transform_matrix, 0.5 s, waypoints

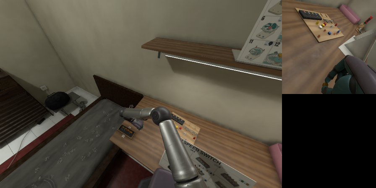R 363 432 83, 1 -3 -100, 29 -96 4, 2, tips 15 33 124, 16 57 126, 7 44 69, -10 40 61, -22 40 56. Base. Camera 13 200 895, 62 38 -69, 52 -85 0
matrix: 0.956 0.294 0.013 0.363 0.294 -0.955 -0.034 0.432 0.002 0.036 -0.999 0.083; gripper: 0.002; thumb: 0.015 0.033 0.124; index: 0.016 0.057 0.126; middle: 0.007 0.044 0.069; ring: -0.010 0.040 0.061; little: -0.022 0.040 0.056
base: 0.000 0.000 0.000

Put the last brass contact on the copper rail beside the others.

matrix: 1.000 0.021 0.005 0.305 0.021 -0.999 -0.048 0.489 0.003 0.048 -0.999 0.053; gripper: 0.000; thumb: 0.014 0.036 0.123; index: 0.017 0.053 0.125; ring: -0.010 0.041 0.061; little: -0.021 0.041 0.055
base: 0.000 0.001 0.001
